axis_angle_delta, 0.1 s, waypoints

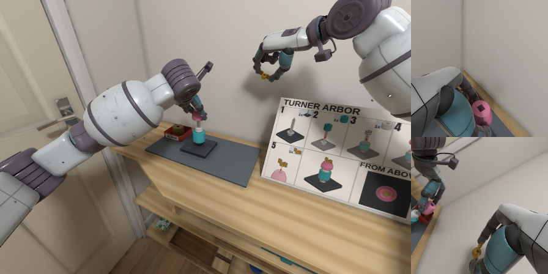R 885 -99 346, 60 9 -79, 38 84 39, 20, tips 23 30 153, 23 85 154, 9 56 78. L 876 145 181, 46 -37 -81, -62 -78 0, 31, tips 22 -23 153, 22 -93 154, 9 -55 79. Base. Head 9 30. Camera 267 14 432, 85 14 -50, 16 -99 0

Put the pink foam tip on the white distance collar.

right position: -0.1 0.0 0.0; rotation: -0.86 -0.47 -0.20 0.3; gripper: 0.5; thumb: 0.2 1.4 -0.3; index: 0.2 -1.3 -0.3; middle: 0.0 0.0 0.0
left position: 0.0 0.0 -0.3; rotation: 0.19 0.29 -0.94 0.6; gripper: 1.6; thumb: 0.1 -1.4 -0.2; index: 0.1 1.4 -0.2; middle: 0.0 0.0 0.0
base: 0.0 0.0 0.0
head: 0.2 0.0
